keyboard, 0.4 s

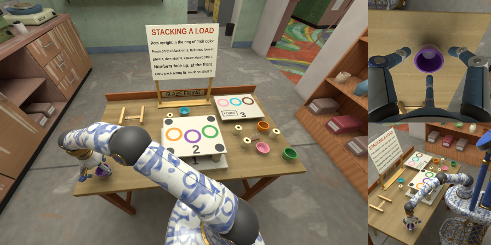R -407 681 293, -1 100 0, -92 -1 39, 86, tips 0 -51 146, 44 26 147, -44 25 147. Base. Head -6 49. Camera 738, 0 75 66, 100 0 0

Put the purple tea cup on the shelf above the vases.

> a1 f12 x1
